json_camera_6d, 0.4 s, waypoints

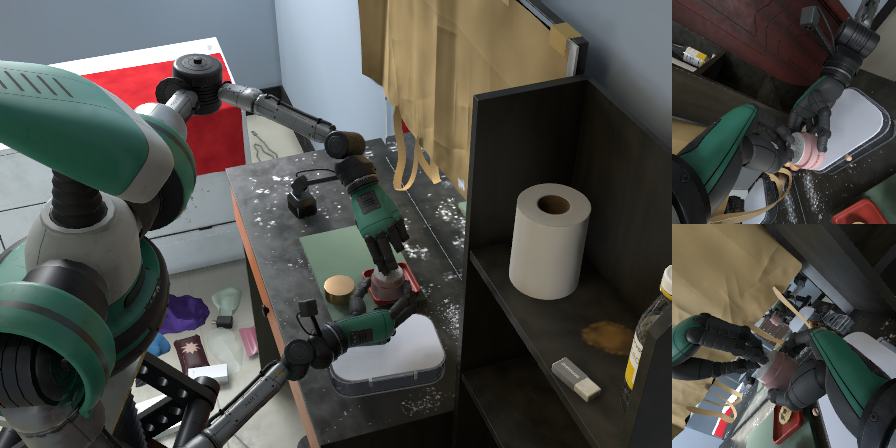R 91 112 1540, 30 -61 74, 95 15 -26, 53, tips 15 13 124, 24 80 125, 6 80 125, -10 43 56, -22 42 51. L 91 70 1522, 38 80 46, -14 -44 89, 2, tips 14 -37 124, 24 -57 126, 6 -52 125, -10 -42 60, -22 -40 55. Camera 1181, -4 -78 -62
{"right": {"position": [0.091, 0.112, 1.540], "rotation": [-0.048, -0.779, -0.626, 0.953, 0.151, -0.261], "gripper": 0.053, "thumb": [0.015, 0.013, 0.124], "index": [0.024, 0.080, 0.125], "middle": [0.006, 0.080, 0.125], "ring": [-0.010, 0.043, 0.056], "little": [-0.022, 0.042, 0.051]}, "left": {"position": [0.091, 0.070, 1.522], "rotation": [-0.915, 0.400, 0.057, -0.140, -0.444, 0.885], "gripper": 0.002, "thumb": [0.014, -0.037, 0.124], "index": [0.024, -0.057, 0.126], "middle": [0.006, -0.052, 0.125], "ring": [-0.010, -0.042, 0.060], "little": [-0.022, -0.040, 0.055]}}

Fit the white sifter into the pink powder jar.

{"right": {"position": [0.091, 0.111, 1.539], "rotation": [-0.049, -0.778, -0.627, 0.953, 0.151, -0.261], "gripper": 0.038, "thumb": [0.020, 0.054, 0.112], "index": [0.021, 0.059, 0.121], "middle": [0.006, 0.063, 0.120], "ring": [-0.010, 0.043, 0.056], "little": [-0.021, 0.042, 0.051]}, "left": {"position": [0.091, 0.069, 1.521], "rotation": [-0.913, 0.408, 0.034, -0.164, -0.439, 0.883], "gripper": 0.004, "thumb": [0.014, -0.036, 0.124], "index": [0.024, -0.058, 0.126], "middle": [0.006, -0.052, 0.125], "ring": [-0.010, -0.041, 0.060], "little": [-0.022, -0.040, 0.055]}}
